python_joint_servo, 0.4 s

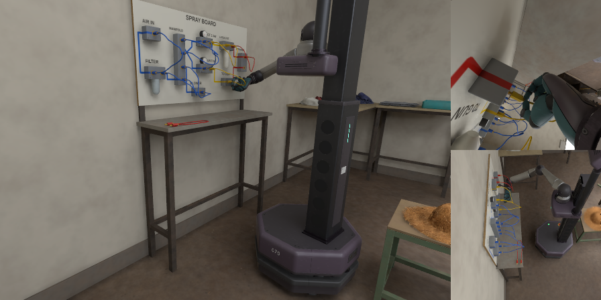R joints 52 96 65 58 -5 77 74, 618 -19 981, 10 94 33, -7 33 -94, 0, tips 16 37 107, 19 51 108, 6 45 62, -10 43 56, -22 42 51. Torso joints 789. Base. Camera -649 1198 996, 71 -66 -25, -68 -74 2
arm.servo_j([0.915, 1.677, 1.133, 1.006, -0.088, 1.340, 1.293])
arm.gripper.move(0.000)
arm.move_thumb(0.016, 0.037, 0.107)
arm.move_index(0.019, 0.051, 0.108)
arm.move_middle(0.006, 0.045, 0.062)
arm.move_ring(-0.010, 0.043, 0.056)
arm.move_little(-0.022, 0.042, 0.051)
torso.move(0.789)
base.move(0.000, 0.000, 0.000)

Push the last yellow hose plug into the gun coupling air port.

arm.servo_j([0.915, 1.639, 1.097, 1.032, -0.053, 1.295, 1.438])
arm.move_thumb(0.021, 0.058, 0.093)
arm.move_index(0.024, 0.032, 0.092)
arm.move_middle(0.006, 0.045, 0.063)
arm.move_little(-0.021, 0.041, 0.052)
